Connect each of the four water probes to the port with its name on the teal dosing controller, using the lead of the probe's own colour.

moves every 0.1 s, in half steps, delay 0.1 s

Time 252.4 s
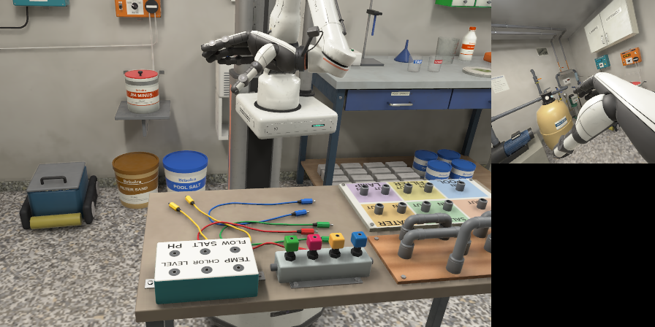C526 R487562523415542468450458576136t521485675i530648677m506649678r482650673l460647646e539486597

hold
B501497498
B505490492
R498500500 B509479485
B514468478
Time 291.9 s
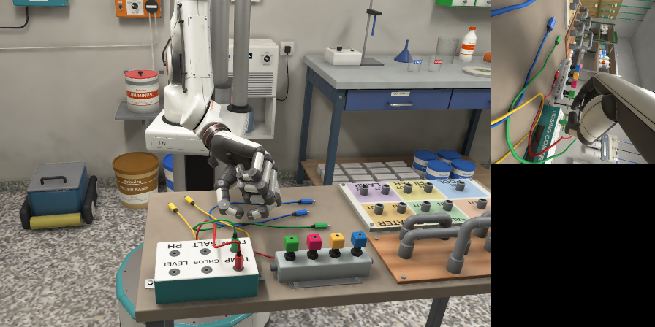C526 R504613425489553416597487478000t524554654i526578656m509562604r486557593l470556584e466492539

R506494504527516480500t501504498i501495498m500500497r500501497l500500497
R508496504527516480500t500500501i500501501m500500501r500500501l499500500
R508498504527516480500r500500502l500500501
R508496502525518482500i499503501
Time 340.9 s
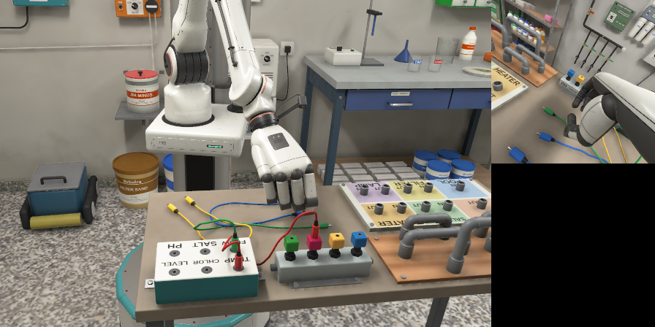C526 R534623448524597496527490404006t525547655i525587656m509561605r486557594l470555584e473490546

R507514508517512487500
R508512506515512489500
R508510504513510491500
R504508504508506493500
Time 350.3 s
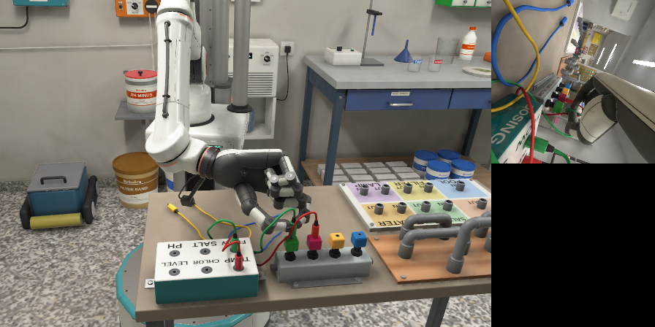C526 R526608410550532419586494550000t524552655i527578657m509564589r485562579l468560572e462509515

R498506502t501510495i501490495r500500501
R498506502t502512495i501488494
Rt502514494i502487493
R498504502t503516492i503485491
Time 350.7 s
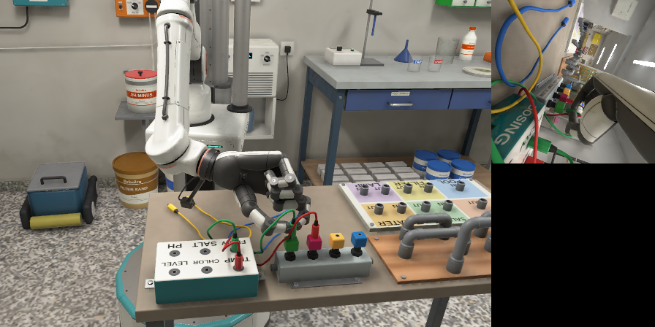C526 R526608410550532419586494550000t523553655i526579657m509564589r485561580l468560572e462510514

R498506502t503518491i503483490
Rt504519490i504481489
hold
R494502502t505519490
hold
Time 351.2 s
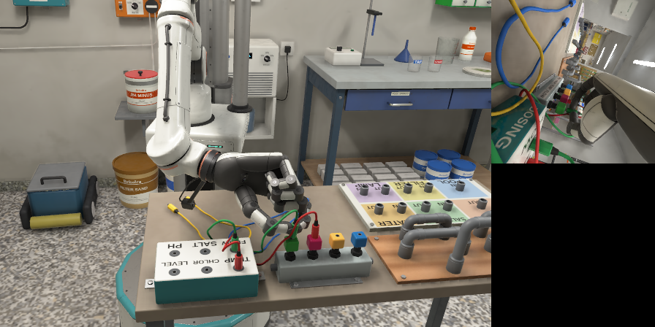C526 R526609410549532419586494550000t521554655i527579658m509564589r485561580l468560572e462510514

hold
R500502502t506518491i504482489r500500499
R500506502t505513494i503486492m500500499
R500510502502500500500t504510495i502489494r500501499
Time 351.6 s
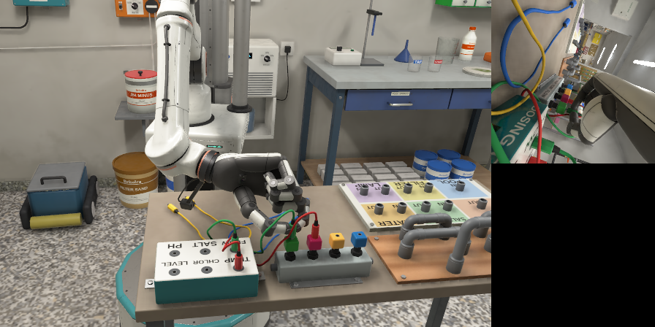C526 R526610410550532419586494550000t521553655i526579658m509564589r486561579l468560572e462510514

R500514500t505512494i503487493
R500518500504500500500t505514494i502485492
R500518500506500500500t506516493i503484491m500500501
R498516500t506518491i504482489
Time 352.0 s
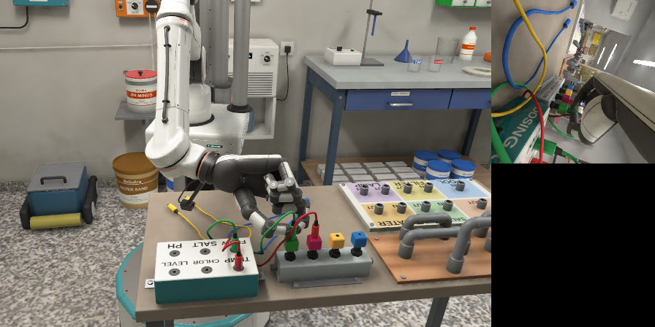C526 R526611410550533420586493550000t520553654i526579658m509564588r486562579l469560572e462511513

R500520500502500498500t507519490i504480488
hold
Rt507519491
hold
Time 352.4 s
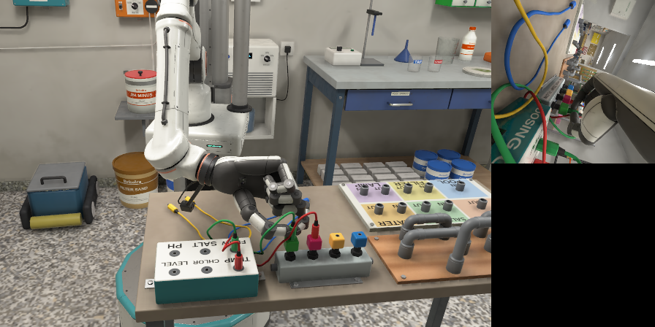C526 R526611410550534420586492550000t520554654i527579658m509564589r486562579l469560572e462511512

hold
R500510500500502502500
R500502502498500504500
R502496502496500504500
R502490502494500502500
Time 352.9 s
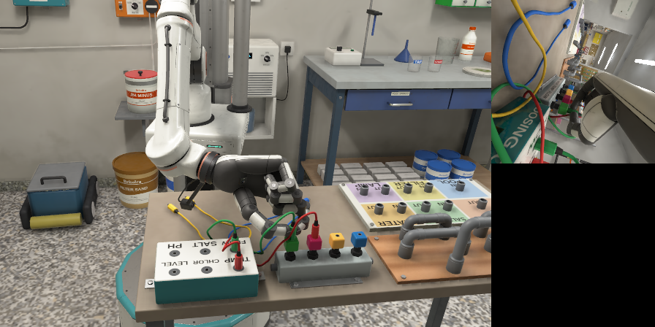C526 R526611410549534420586495550000t521553655i527578658m509564589r486562579l469560572e462510514

R500490502
R500490502
hold
hold
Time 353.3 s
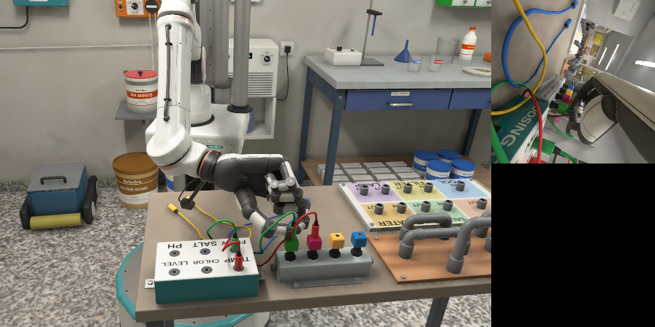C526 R526610410549533419586496550000t523553655i527578658m509564589r486562579l469560572e462510514

hold
R500496502i502482488r500499500l500500501
R500498502t503513493i501489492m500498504r500497503l501499502
R498500504t502502498i499500497m500499508r500495506l502497507
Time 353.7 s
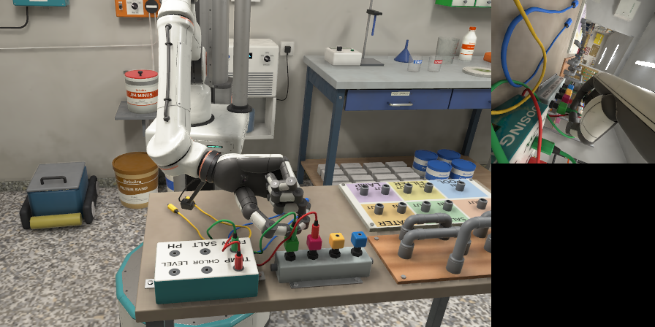C526 R526610410549532419586496550000t523553655i528578658m509564590r486560580l468559572e462510514

Rt502494500i498508499m500498513r500499509l502495509
Rt502494500i498509499m500500509r500499507l501498509
Rt501494500m500500504
Rt500497500i499502500m499500503r500500503l500500503
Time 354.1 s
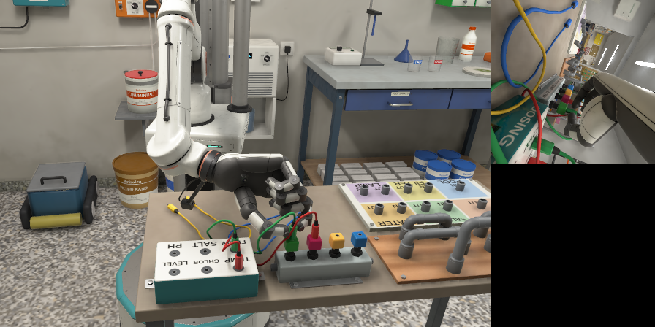C526 R526610410549532419586496550006t524547654i525587656m509562602r486558589l470556583e462510514

Rt500499500i500500501r500500503
R498500502t500501500m500500503r500500503
Ri500499500m500500502r500500502
R498500502r500499502
hold
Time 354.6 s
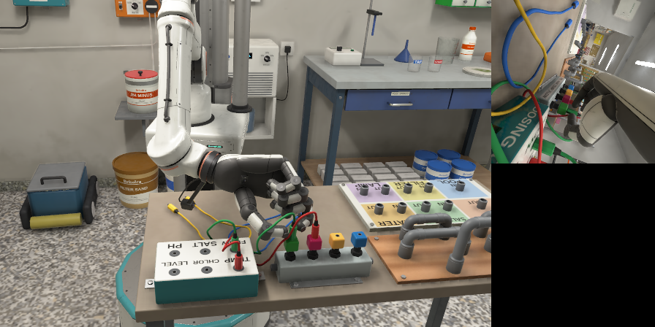C526 R526611410549532419586496550006t524547654i525587657m509562605r486557594l470555584e462510514

Rr500500501
hold
R493492512
R484486525
R469476544500500502500
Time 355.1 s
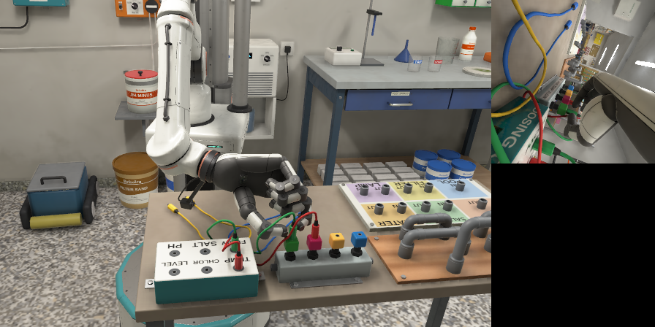C526 R525609412549532419586496550006t524547654i525587657m509562605r486557594l470555584e462508515

R456472563504500502500
R452474563512498507500
R455486547521496515500
R462498528527496522500
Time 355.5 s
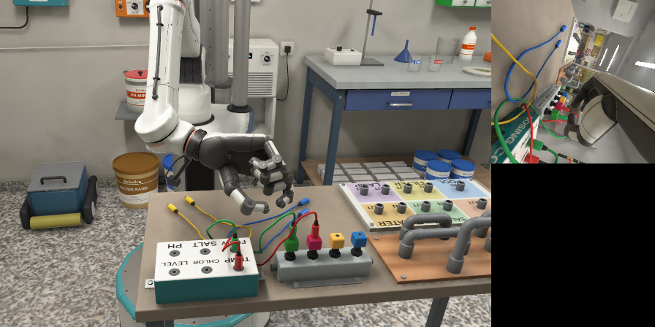C526 R516605424548541422586497551006t524547654i525587657m509562605r486557594l470555584e458500526

R467502520531496524500
R469504518531496524500
R469504518531496522500
R467504518531496522500
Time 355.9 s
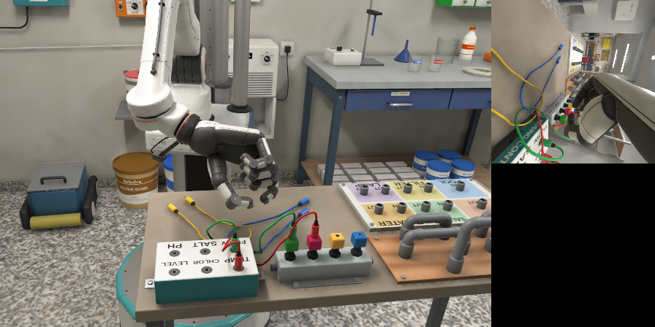C526 R509608429541564435584500554006t524547654i525587657m509562605r486557594l470555584e457497530

R465506518531496524500
R465508520531496524500
R465508520531496524500
R463508522531496524500
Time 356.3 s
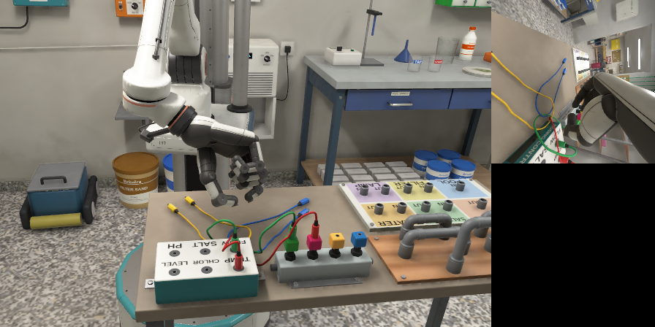C526 R501611434531583453582501557006t524547654i525587657m509562605r486557594l470555584e457498528

R463506522531496524500
R462508524531496524500
R460510524531496524500
R458510525529496522500
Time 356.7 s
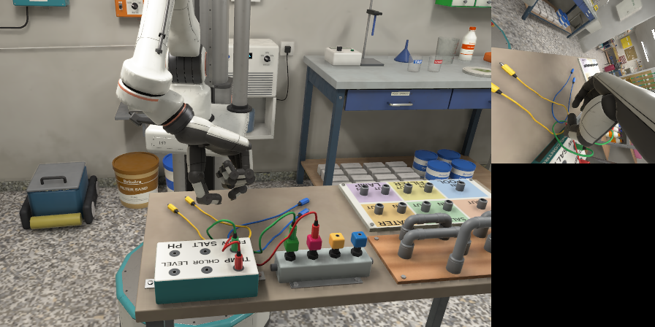C526 R492613440517595474580502560006t524547654i525587657m509562605r486557594l470555584e458501524

R458510527529496522500
R456512529531496524500
R456514529531496524500
R456516529529496524500
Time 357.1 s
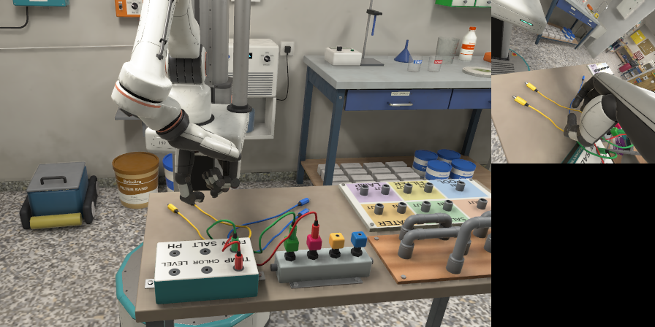C526 R481616447501600495578502562006t524547654i525587657m509562605r486557594l470555584e458506518

R454520531529496524500
R456526533529496522500
R460534534529496522500
R468534530527496520500
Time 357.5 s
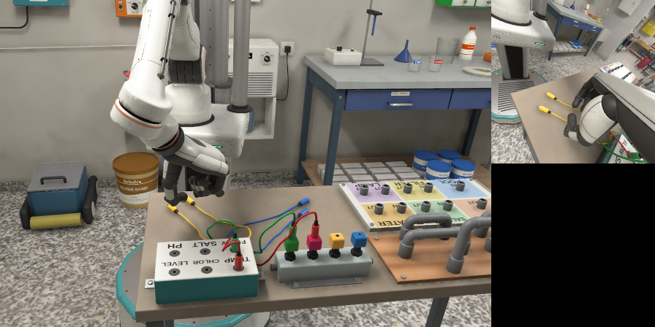C526 R471622455485597517576501565006t524547654i525587657m509562605r486557594l470555584e458513511

R479526521519496515500
R487516515511498509500
R494506508504500504500
hold
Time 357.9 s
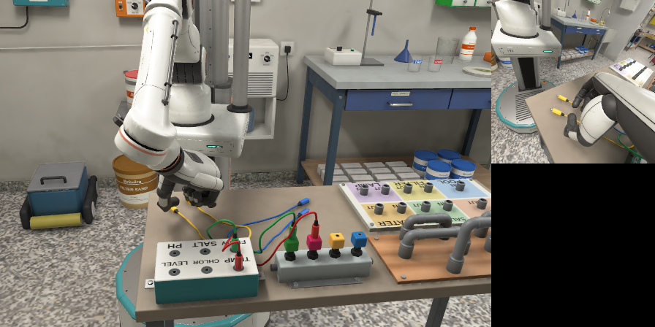C526 R468626458478594526575500566006t524547654i525587657m509562605r486557594l470555584e459518507

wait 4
R500498502
hold
hold
R500498502
hold
R498498504
R489502513
R480508525
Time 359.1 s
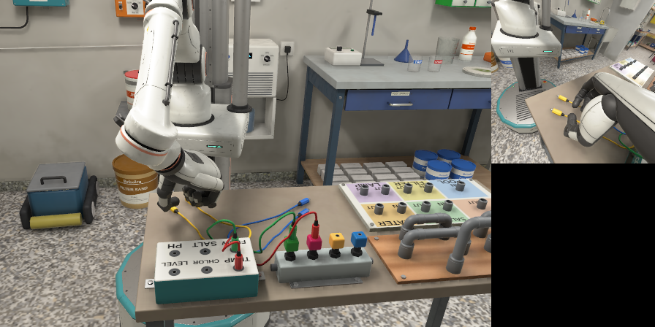C526 R468626458477594526575500566006t524547654i525587657m509562605r486557594l470555584e459517507

R472512534500502500500
R465512540
R463516544500502500500
R465518540500504500500
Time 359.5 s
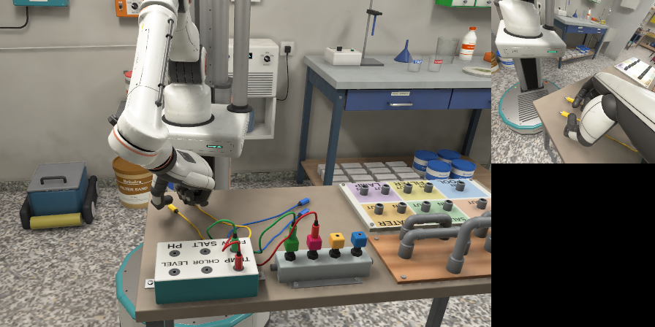C526 R461629466477594526576500565006t524547654i525587657m509562605r486557594l470555584e456513511

R474522530
R483524521
R493520510
R498516504
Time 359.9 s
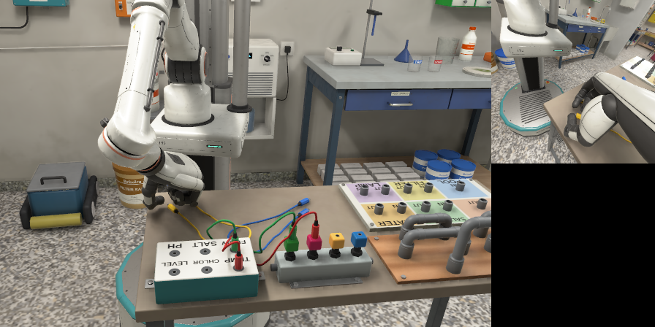C526 R456634471478594526577500564006t524547654i525587657m509562605r486557594l470555584e454513511

R502510500
R502504498
R506500492
R513500489
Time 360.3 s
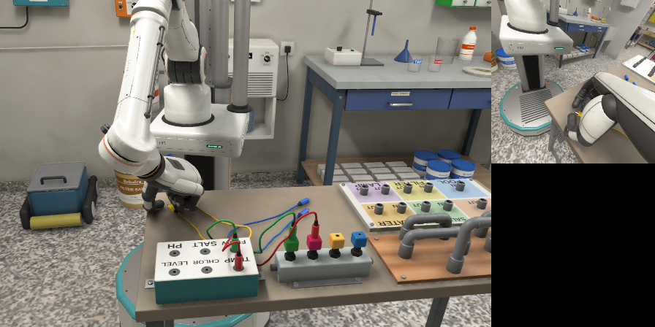C526 R457636471478594526577500564005t525547654i525587656m509562605r486557594l470555584e454514510

R515500485t500499501
R515500483
R513500485
R513500487t499499501
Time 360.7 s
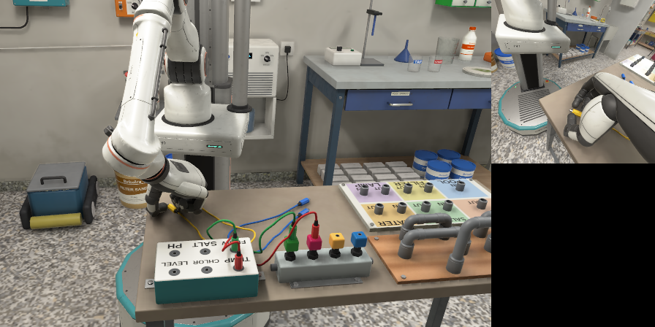C526 R460636467478594526577500564005t525547654i525587656m509562605r486557594l470555584e455516508

R513500485
R513500487i499500501
R504500496
R498502506
